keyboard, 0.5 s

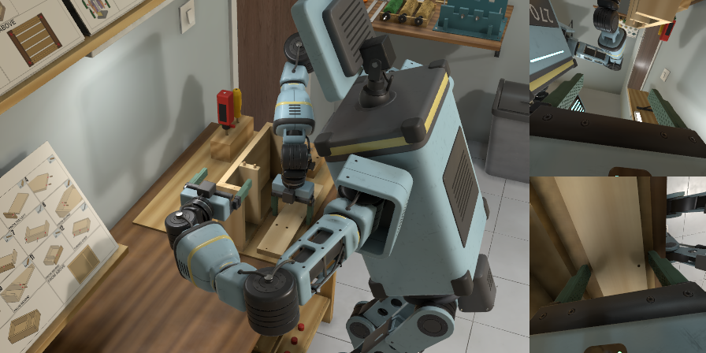R 82 1258 1569, -1 100 1, 93 1 -38, 94. L -90 950 1321, 39 1 92, -92 0 39, 105. Base. Camera 1281, 0 58 81, 100 0 0

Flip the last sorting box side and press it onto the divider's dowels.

R> x48
